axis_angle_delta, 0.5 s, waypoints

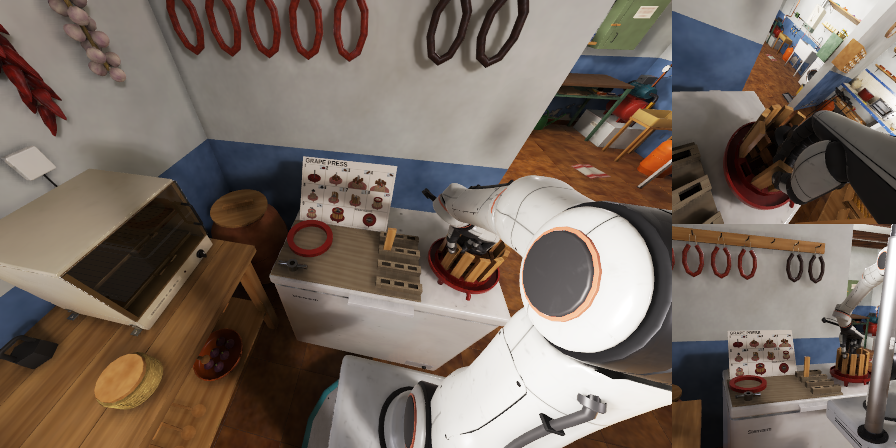R 563 -134 1029, 1 -2 -100, 52 -85 2, 8, tips 21 52 176, 33 82 177, 9 82 177, -15 61 80, -31 59 73. Base. Head 12 46. Camera 20 173 1636, 68 14 -72, 20 -98 0

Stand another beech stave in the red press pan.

position: 0.0 0.1 1.4; rotation: -0.09 0.26 0.96 0.3; gripper: 3.0; thumb: 0.0 -1.3 0.0; index: 0.0 1.2 0.0; middle: 0.0 1.2 0.0; ring: 0.0 -0.2 0.5; little: 0.1 -0.1 0.4
head: -0.1 0.0
